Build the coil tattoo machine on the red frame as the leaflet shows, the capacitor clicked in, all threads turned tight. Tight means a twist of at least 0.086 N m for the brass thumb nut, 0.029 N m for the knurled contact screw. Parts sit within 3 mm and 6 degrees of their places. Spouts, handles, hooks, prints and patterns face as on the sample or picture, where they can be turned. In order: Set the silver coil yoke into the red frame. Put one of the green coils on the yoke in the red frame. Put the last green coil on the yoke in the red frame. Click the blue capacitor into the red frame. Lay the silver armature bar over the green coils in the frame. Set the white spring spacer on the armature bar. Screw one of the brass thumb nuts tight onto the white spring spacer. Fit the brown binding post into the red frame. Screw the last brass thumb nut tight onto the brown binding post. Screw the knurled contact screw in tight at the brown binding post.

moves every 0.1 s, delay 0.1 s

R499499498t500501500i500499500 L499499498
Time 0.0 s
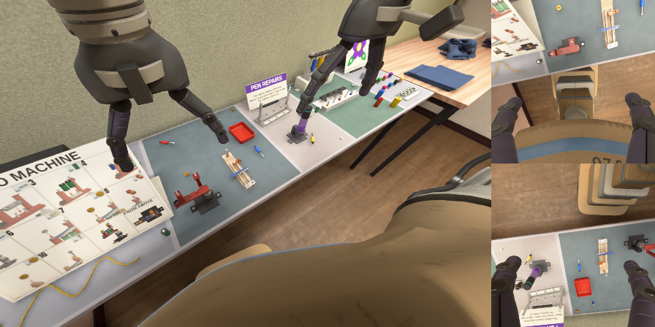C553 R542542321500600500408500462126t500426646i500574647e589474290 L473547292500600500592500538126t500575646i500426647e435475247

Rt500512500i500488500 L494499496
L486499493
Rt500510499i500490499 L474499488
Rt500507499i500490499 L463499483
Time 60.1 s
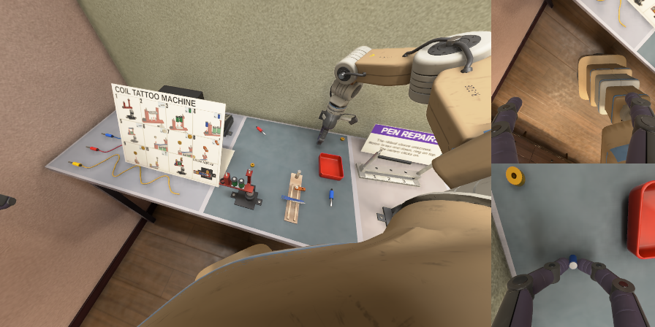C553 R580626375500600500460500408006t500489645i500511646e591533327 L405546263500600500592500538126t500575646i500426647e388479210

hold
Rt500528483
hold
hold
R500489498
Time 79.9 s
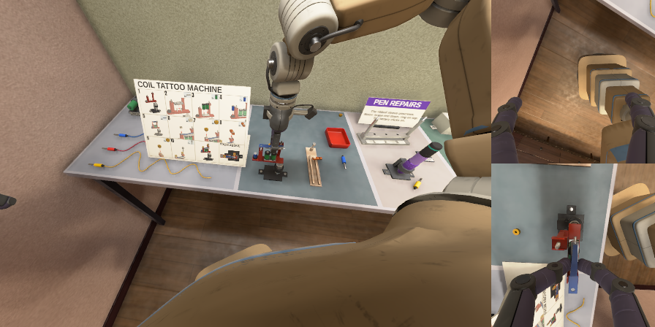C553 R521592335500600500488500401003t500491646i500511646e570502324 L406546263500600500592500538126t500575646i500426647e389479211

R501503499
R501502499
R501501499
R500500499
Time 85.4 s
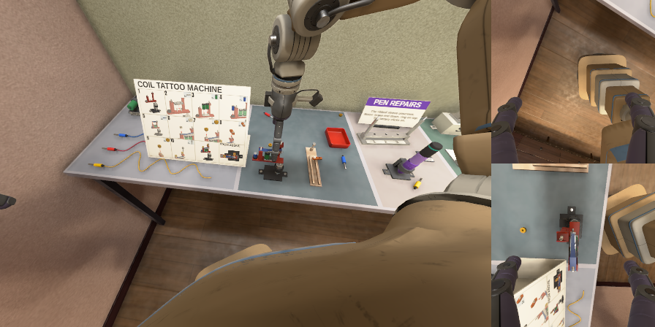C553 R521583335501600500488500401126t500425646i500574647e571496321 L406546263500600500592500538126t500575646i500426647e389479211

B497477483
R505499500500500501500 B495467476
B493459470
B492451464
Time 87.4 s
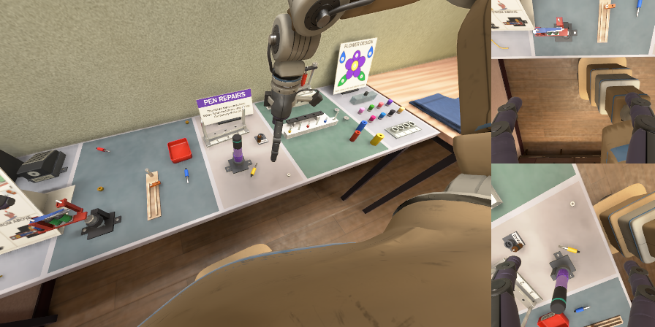C553 R520583335500600500488500401126t500425646i500574647e570496321 L405546263500600499592500538126t500575646i500426647e388479210

hold
hold
hold
hold
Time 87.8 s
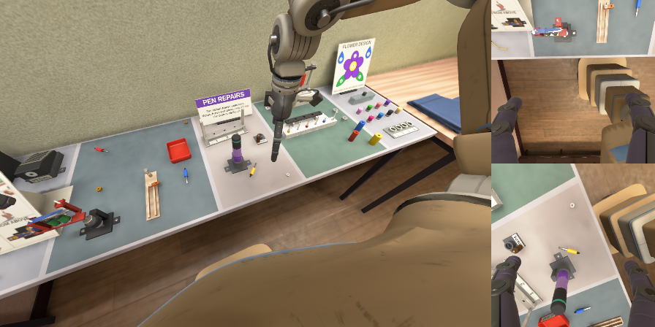C553 R521583335500600500488500401126t500425646i500574647e571497321 L406546263500600500592500538126t500575646i500426647e389479211

R503500499500499500500t500512500i500488500
R504500498500498500500
R506501498500497500500t500510499i500489499
R508502498500496500500t500507499i500490499
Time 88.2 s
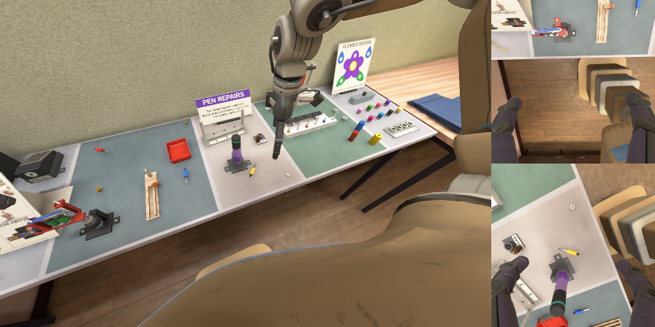C553 R522583335500600500490500401107t500437646i500561647e572497321 L406546263500600500592500538126t500575646i500426647e389479211

R510503497500494500500t500506500i500489500
R512503497500493500500t500506500i500488500
R514504497500492500500t500506500i500487498
R515504497500492500500t500507500i500488494
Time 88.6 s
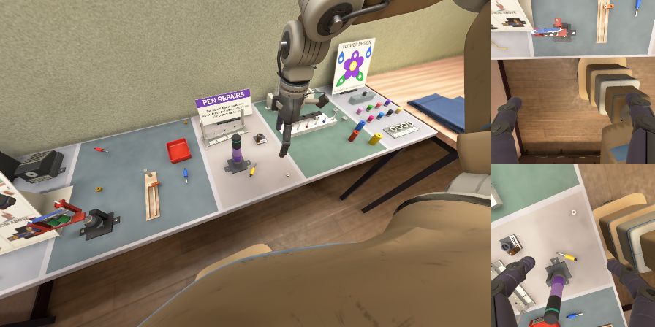C553 R527585334500600500499500400085t500445646i500547646e577498321 L406546263500600500592500538126t500575646i500426647e389479211

R517505497500491500500t500508500i500487487
R518506497500490500500t500508499i500488486
R518508496500489500500t500508496i500489491
R517510496500488500500t500508492i500490496
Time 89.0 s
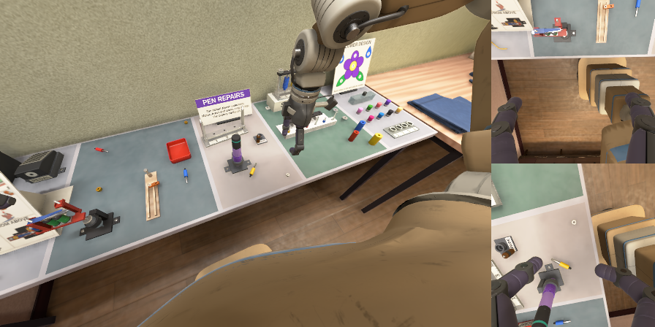C553 R533588333500600500513500401058t500456645i500530632e583500320 L406546263500600500592500538126t500575646i500426647e389479211

R515512497500487500500t500509489i500491499
R513514497500487500500t500512488i500494499
R510516497500488500500t500510492i500495500
R507517498500488500500t500508496i500496500
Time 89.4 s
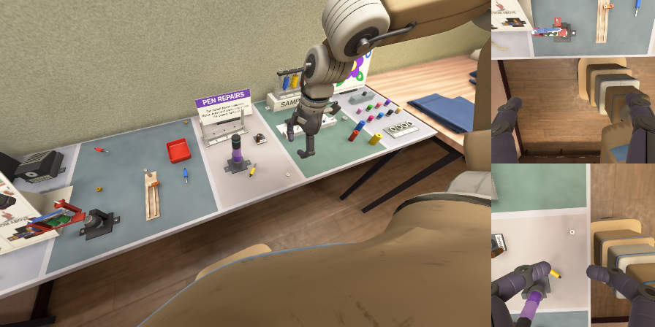C553 R539594332500600499531500405035t500470631i500522631e588504321 L405546263500600500592500538126t500575646i500426647e389479211

R505518499501489500500t500505499
R502517499501491500500t500505500e496507505
R501516498500495500500t500504500
R501516498t500505499i500496498e497512506
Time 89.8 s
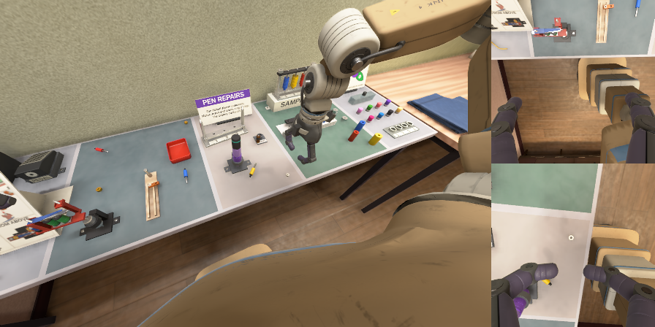C553 R540602332500600500543500410026t500476630i500519631e587507323 L405547263500600500592500538126t500575646i500426647e389479211

R500515499t500504500i500501500e499517507
R500515500t500502499i500496498e498515506
R500515499t500501501i500502501e497514506
R501516499e497512505
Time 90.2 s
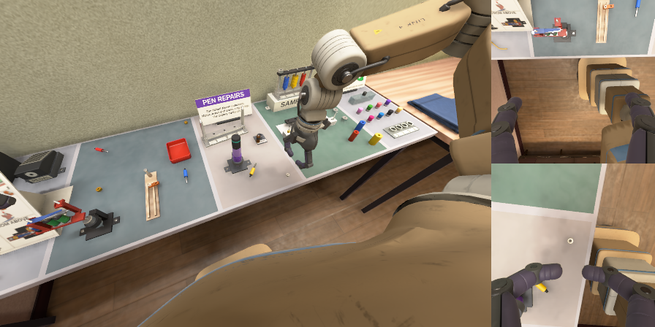C553 R540609332500600499543499410020t500480630i500517629e587513325 L406546263500600500592500538126t500575646i500426647e389479211

R501515499
R500515499
R500515499e497513504
R500515498e499519505
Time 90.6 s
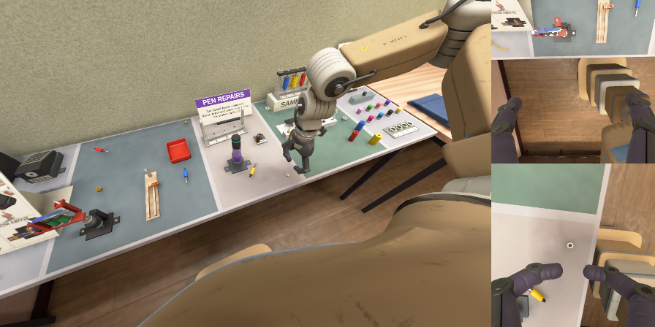C553 R540615332500600499543500410022t500480630i500519631e585518327 L406546263500600500592500538126t500575646i500426647e389479211

R501513499
R500510499
R500509499
R500507499
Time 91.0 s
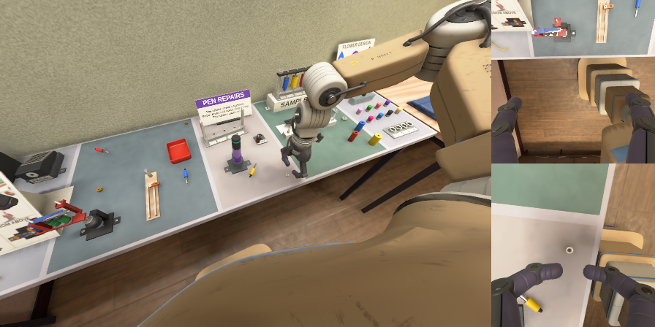C553 R540621332500600499543500410022t500480630i500519631e585523328 L406547263500600500592500538126t500575646i500426647e388479211

R500505499
R500503499
hold
hold
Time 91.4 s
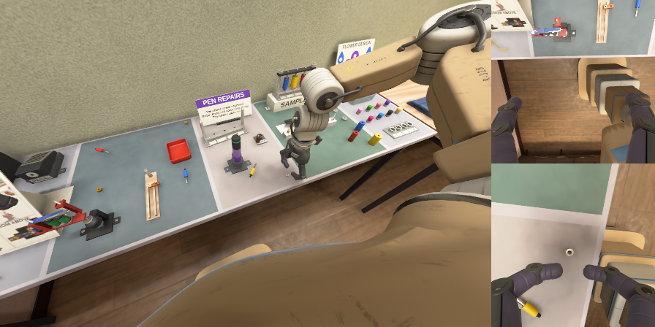C553 R540623332500600500543500410022t500480630i500519631e585525329 L406547263500600500592500538126t500575646i500426647e388479211

hold
R502503501
R503509503
R502516503501500500500
R501520502
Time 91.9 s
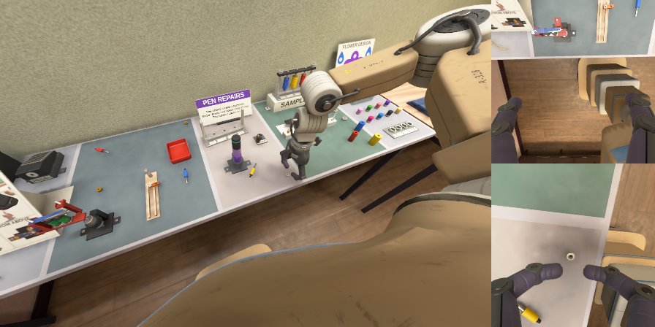C553 R540627334500600500543500410022t500480630i500519631e585527329 L405547263500600500592500538126t500575646i500426647e388479211

R501518500e497516502
R501513499e500515501
Re501510500
R500501499500500500500
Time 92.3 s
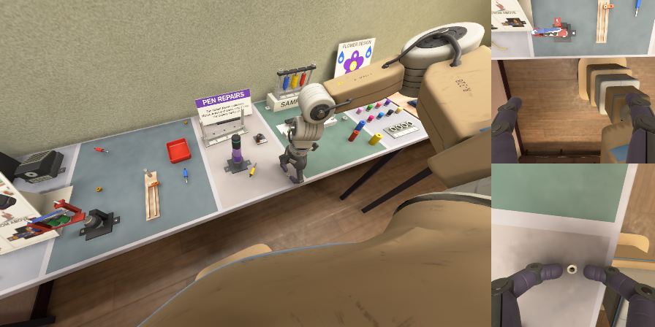C553 R541632334500600500543500410022t500480630i500519631e585532329 L406546263500600500592500538126t500575646i500426647e389479211

hold
hold
Rt500505500i500495500
hold
Rt500505500i500495500
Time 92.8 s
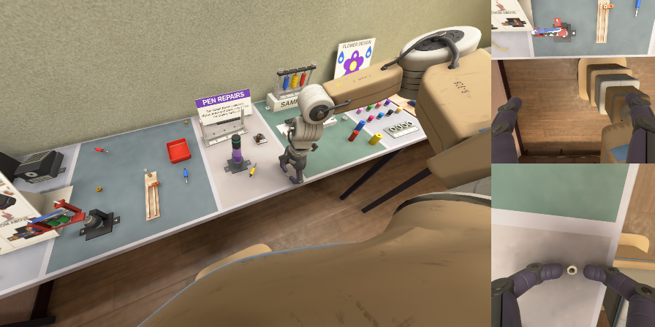C553 R540633334500600500543500410018t500483631i500517631e585532329 L406546263500600500592500538126t500575646i500426647e389479211

Rt500503500i500495500
Rt500503500i500495500
Rt500503500i500495500
Rt500504500i500498500
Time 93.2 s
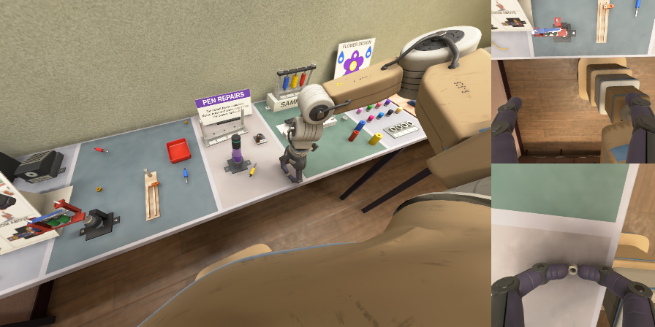C553 R540633334500600500543500410008t500487631i500512631e585532329 L406546263500600500592500538126t500575646i500426647e389479211

Rt500500498i500497498
Rt500502497i500495496
hold
Rt500503499i500495498
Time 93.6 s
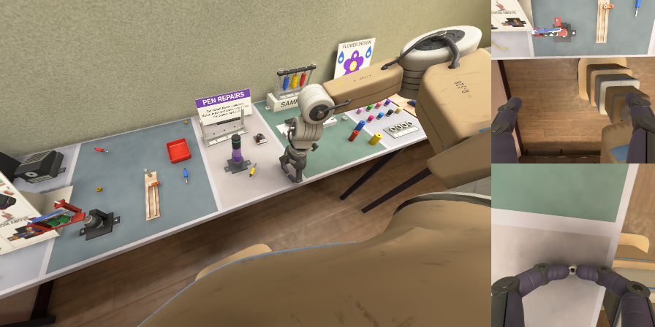C553 R540633334500600500543500410006t500487629i500510630e585532329 L406546263500600500592500538126t500575646i500426647e389479211

hold
hold
R500495499
R500490499
R500484499
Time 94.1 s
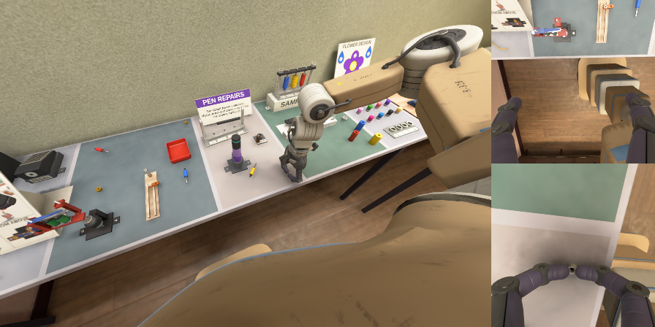C553 R540631334500600500543500410006t500488630i500510630e585531329 L406546263500600500592500538126t500575646i500426647e389479211

R500480499
R500469499
R500458498
R500450499
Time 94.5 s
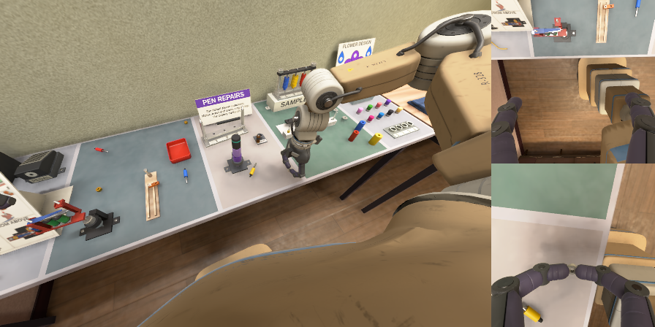C553 R540619334500600500543501410006t500488630i500510630e588524328 L406546263500600500592500538126t500575646i500426647e389479211

R499447499500501500500e502465491
R492446496500505500500e494459490
R483450492499508499500e485458491
R472457487499510499500e473463493
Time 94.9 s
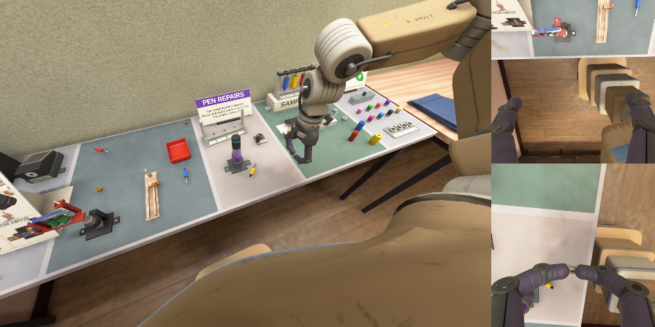C553 R537598333500600501538501407006t500488630i500510630e587509324 L405546263500600500592500538126t500575646i500426647e389479211

R463464485499510500500e466470496
R460471483500509500500
R462475484500507500500
R470481486500506500500
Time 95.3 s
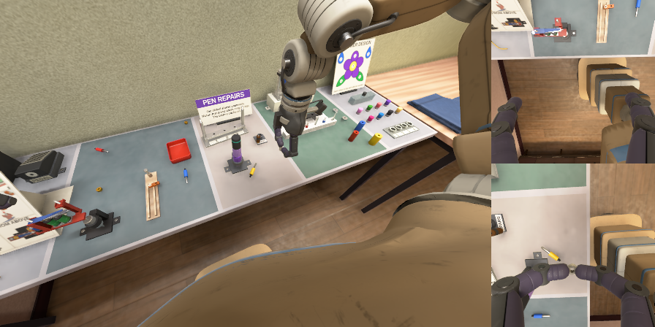C553 R522586327500600501526501403006t500488630i500510630e573499322 L406547263500600500592500538126t500575646i500426647e389479211

R481487491499504500500
R491493495
hold
R501499499500500501500
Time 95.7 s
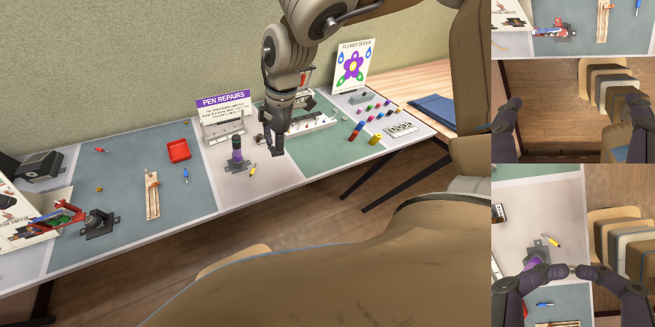C553 R517583324501600500522500402006t500488630i500510630e568497321 L406547263500600500592500538126t500575646i500426647e389479211

hold
hold
hold
B501504501
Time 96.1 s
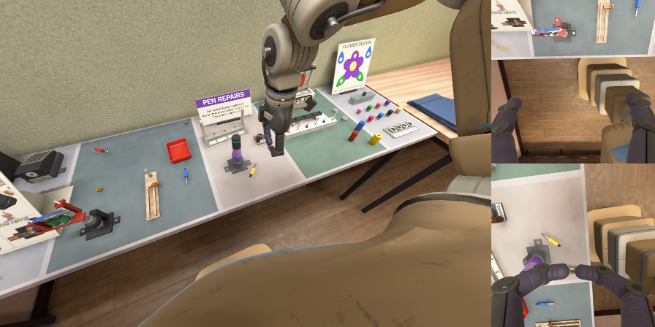C553 R517583324500600500522500402006t500488630i500510630e569497321 L406547263500600500592500538126t500575646i500426647e389479211

B502512504
B503521508
B505531512
B507539515
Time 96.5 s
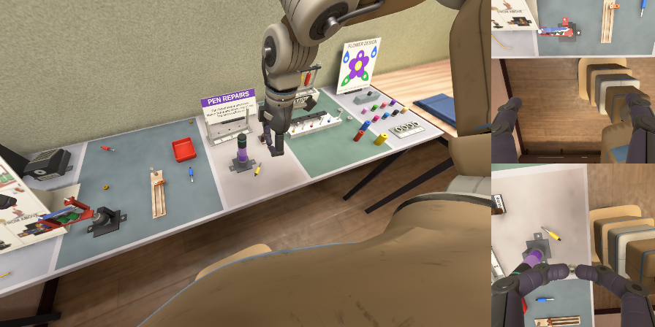C553 R516583324500600500522500402006t500488630i500510630e567497321 L405546263500600500592500538126t500575646i500426647e388479210

B508547518
B508553521
B509560524
B510564525
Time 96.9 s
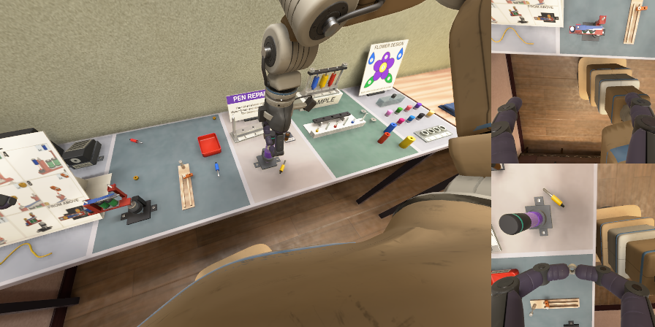C553 R516583324500600500522500402006t500488630i500510630e568497321 L405546263500600500592500538126t500575646i500426647e388479210

B510568526
B511571528
B511572529
B511572528
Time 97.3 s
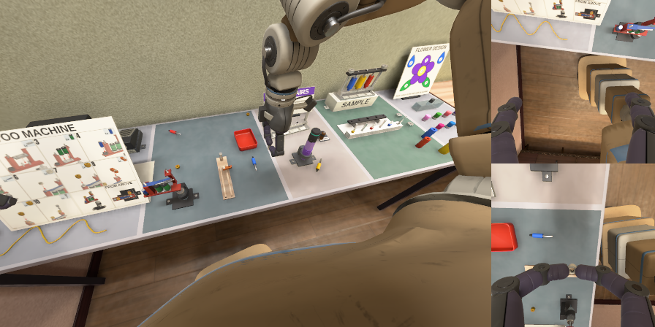C553 R517583324500600500522500402006t500488630i500510630e569497321 L406547263500600500592500538126t500575646i500426647e389479211

B511574528
B510570527
B510567526
B509562524
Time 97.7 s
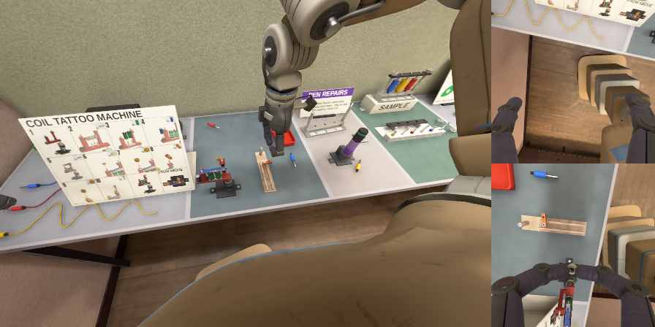C553 R517583324500600500522500402006t500488630i500510630e569497321 L406547263500600500592500538126t500575646i500426647e389479211

B509557523
B508550520
B507543517
B505534513
